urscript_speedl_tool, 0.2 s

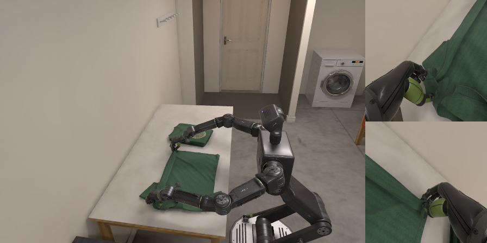R -133 1172 1628, -20 98 2, -97 -20 11, 0, tips 17 50 120, 27 59 126, 4 56 124, -12 52 122, -28 54 109. L -237 1171 1084, -18 98 8, 74 18 -65, 41, tips 14 -15 124, 21 -71 125, 4 -71 125, -13 -71 121, -28 -73 109. Base. Camera 1201, -3 49 87, 100 6 0

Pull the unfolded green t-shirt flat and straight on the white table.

speedl(in_tool([0.000, 0.000, 0.000, 0.00, 0.00, 0.00]), a=5) # right
rq_move(255) # right
set_thumb([0.000, 0.000, 0.000]) # right
set_index([0.000, 0.000, 0.000]) # right
set_middle([0.000, 0.000, 0.000]) # right
set_ring([0.000, 0.000, 0.000]) # right
set_little([0.000, 0.000, 0.000]) # right
speedl(in_tool([0.000, 0.000, 0.000, 0.00, 0.00, 0.00]), a=5) # left
rq_move(154) # left
set_thumb([0.006, -0.029, 0.000]) # left
set_index([0.001, 0.008, 0.001]) # left
set_middle([-0.001, 0.009, 0.001]) # left
set_ring([-0.001, 0.014, 0.001]) # left
set_little([0.000, 0.018, 0.000]) # left
set_base([0.000, 0.000, 0.00])
